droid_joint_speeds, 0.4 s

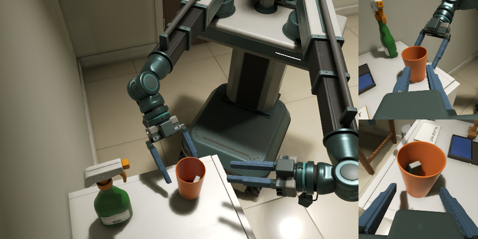R joints -5 101 101 46 -64 -66, 743 39 49, 39 68 -63, 86 -50 -1, 80. L joints 19 121 154 71 -98 -93, 732 167 123, 17 -93 -32, -98 -18 0, 28. Torso joints 510. Camera 1137 240 772, -57 -30 -76, -46 89 -1

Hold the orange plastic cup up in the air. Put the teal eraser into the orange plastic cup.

[0.28, -0.048, -0.048, 0.08, -0.21, -0.21, 0.00, 0.00, 0.000, 0.000, 0.00, 0.00, 0.00, 0.64, 0.000]
